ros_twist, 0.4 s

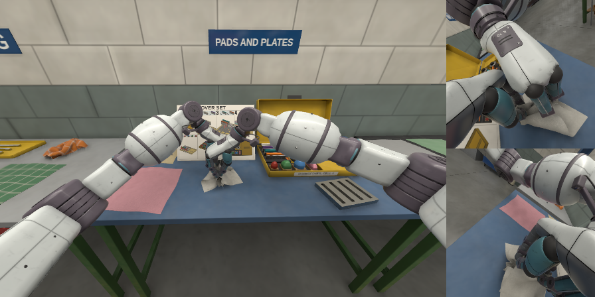R 750 19 914, 3 0 -100, 0 100 0, 0, tips 20 52 151, 29 63 154, 5 63 154. L 827 18 915, 1 0 -100, 0 100 0, 0, tips 24 -51 152, 30 -70 155, 6 -64 153. Base. Camera 258 0 1300, 88 0 -48, 0 -100 0

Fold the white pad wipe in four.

right_twist: {linear: {x: 0.000, y: 0.000, z: 0.007}, angular: {x: 0.00, y: 0.00, z: 0.00}}
right_gripper: {position: 0.000}
right_thumb: {thumb_x: 0.000, thumb_y: 0.000, thumb_z: 0.000}
right_index: {index_x: 0.000, index_y: 0.000, index_z: 0.000}
right_middle: {middle_x: 0.000, middle_y: 0.000, middle_z: 0.000}
left_twist: {linear: {x: 0.000, y: 0.000, z: 0.006}, angular: {x: 0.00, y: 0.00, z: 0.00}}
left_gripper: {position: 0.000}
left_thumb: {thumb_x: 0.000, thumb_y: 0.000, thumb_z: 0.000}
left_index: {index_x: 0.000, index_y: 0.000, index_z: 0.000}
left_middle: {middle_x: 0.000, middle_y: 0.000, middle_z: 0.000}
cmd_vel: {linear: {x: 0.000, y: 0.000}, angular: {z: 0.000}}
